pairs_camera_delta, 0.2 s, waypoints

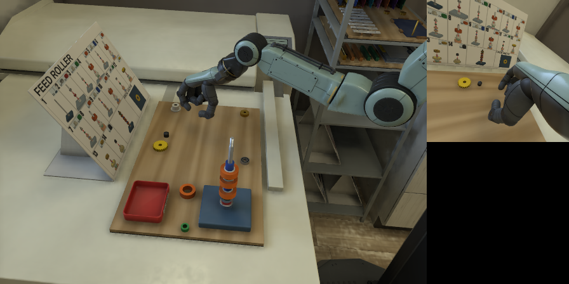R -55 -83 1008, -18 85 50, -78 -43 46, 17, tips 22 31 129, 23 82 130, 8 52 90, -13 48 80. Base. Camera 663, 3 -77 -64

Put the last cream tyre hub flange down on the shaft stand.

position x=-31 y=-39 z=+87 rotation rx=+1.3 ry=+5.9 rz=+4.7 grip=-1 thumb thumb_x=+0 thumb_y=+0 thumb_z=+0 middle middle_x=+0 middle_y=+0 middle_z=+0 ring ring_x=+0 ring_y=+0 ring_z=+0 | base forward=+0 left=+0 turn_left=+0.0
